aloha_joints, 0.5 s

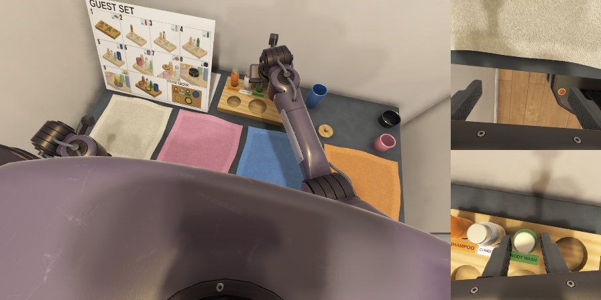R joints 28 -8 -27 69 3 -72 13, 637 11 875, 42 10 -90, 23 -97 0, 36. L joints -23 -8 38 122 42 -102 -80, 210 440 842, 0 0 -100, 0 -100 0, 110. Torso joints 791. Base. Head 14 68. Camera 110 16 1477, 36 9 -93, 24 -97 0
[-0.404, -0.146, 0.661, 2.138, 0.739, -1.775, -1.390, 1.00, 0.490, -0.139, -0.468, 1.198, 0.049, -1.258, 0.221, 0.33, 0.791, 0.000, 0.000, 0.000, 0.246, 1.184]

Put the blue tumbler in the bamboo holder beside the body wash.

[-0.405, -0.145, 0.660, 2.137, 0.739, -1.775, -1.388, 1.00, 0.411, -0.071, -0.426, 1.483, 0.048, -1.454, 0.204, 0.43, 0.791, 0.000, 0.000, 0.000, 0.246, 1.184]
